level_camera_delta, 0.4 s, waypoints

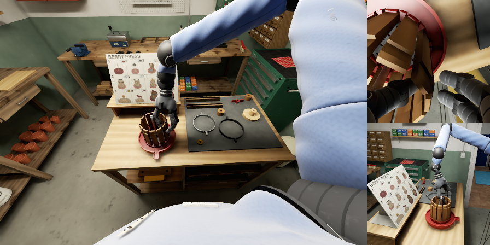R -102 522 403, -10 92 -37, 92 -6 -39, 28, tips 0 -26 176, 15 24 178, -15 24 178. Base. Head -10 50. Camera 1540, 0 77 64, 100 0 0

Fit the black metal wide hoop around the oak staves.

R502437513508538498501t500500500i500500500m500500500 B500500500
